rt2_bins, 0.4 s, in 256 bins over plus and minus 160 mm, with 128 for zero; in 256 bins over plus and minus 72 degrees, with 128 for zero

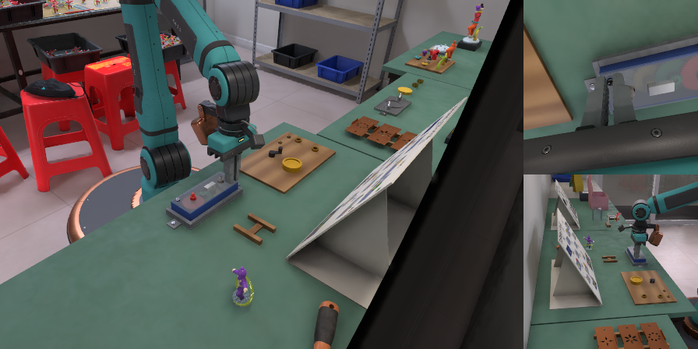R 392 -237 52, 0 -1 -100, -33 -94 1, 7. Camera 668 -917 570, -24 79 -57, 94 33 6

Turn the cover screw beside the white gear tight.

0 128 128 128 128 128 128 203
